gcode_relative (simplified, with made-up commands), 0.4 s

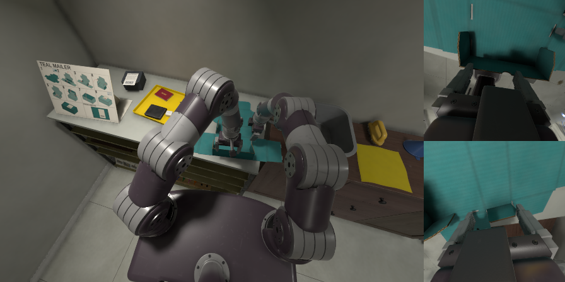R 566 -134 903, 19 4 -98, 98 2 19, 94. L 409 -7 938, 1 0 -100, 2 -100 0, 92. Base. Head 9 59. Camera 8 11 1671, 51 8 -86, 15 -99 0

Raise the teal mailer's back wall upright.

T1 G91 G1 X-45.4 Y-0.9 Z29.6 A-0.4 B7.0 C0.2 S94.0
T2 G91 G1 X0.0 Y0.0 Z0.0 A0.0 B0.0 C0.0 S92.1
